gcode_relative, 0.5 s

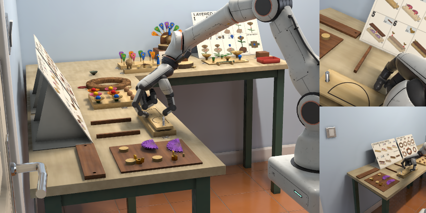R 486 -391 28, -3 27 -96, 100 1 -3, 30, tips 23 31 158, 23 101 158, 9 64 89, -15 61 80, -31 59 72. Base. Camera 905 1393 562, -23 -94 -26, -97 24 -3

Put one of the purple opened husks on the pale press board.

G91 G1 X0.0 Y0.0 Z0.0 A0.0 B0.0 C0.0 S32.9
M100 (thumb) -0.8 -2.3 2.4
M100 (index) -0.6 3.3 4.2
M100 (middle) 0.0 -1.6 8.6
M100 (ring) 1.4 -4.5 5.5
M100 (little) 0.1 -4.2 4.4
